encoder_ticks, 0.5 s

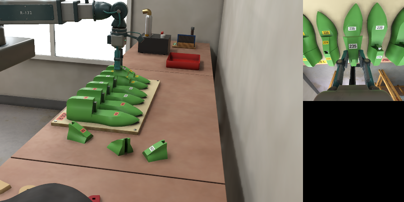R joints -9 94 43 43 0 -94 9, 588 85 140, 0 0 -100, 0 -100 0, 28. Torso joints 623. Camera 907 -1310 493, -11 94 -33, 99 14 5
1946,3113,43,43,2046,984,2150,28,623

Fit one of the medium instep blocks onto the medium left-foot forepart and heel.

1944,3102,42,42,2048,997,2152,0,623
